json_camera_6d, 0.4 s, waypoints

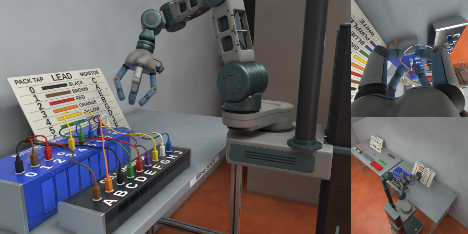R -140 -61 1007, -23 96 -13, 14 -10 -99, 44, tips 0 -32 157, 32 0 158, 0 31 158, -31 0 157. Base. Camera 360, -1 -97 -23
{"arm": {"position": [-0.140, -0.061, 1.007], "rotation": [0.963, 0.244, 0.114, 0.141, -0.099, -0.985], "gripper": 0.044, "thumb": [0.000, -0.032, 0.157], "index": [0.032, 0.000, 0.158], "middle": [0.000, 0.031, 0.158], "ring": [-0.031, 0.000, 0.157]}, "base": [0.000, 0.000, 0.000]}

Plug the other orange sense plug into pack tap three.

{"arm": {"position": [-0.167, 0.018, 1.065], "rotation": [0.903, 0.299, 0.308, 0.371, -0.182, -0.911], "gripper": 0.044, "thumb": [0.000, -0.031, 0.157], "index": [0.030, 0.000, 0.158], "middle": [0.000, 0.030, 0.158], "ring": [-0.030, 0.000, 0.157]}, "base": [0.000, 0.000, 0.000]}
